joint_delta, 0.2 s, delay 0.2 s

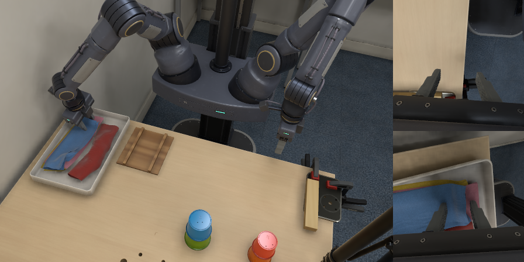R joints -14 54 -61 104 31 48 42, 362 -387 29, -23 2 -97, -97 9 23, 41. L joints 56 8 43 136 -41 40 -72, 281 289 115, 0 0 -100, -100 2 0, 64. Torso joints 444. Base. Camera 1049 193 988, -63 -16 -76, -31 95 6

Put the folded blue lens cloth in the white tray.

R503513496481488533512515 L500500500500500500500501 B500500500
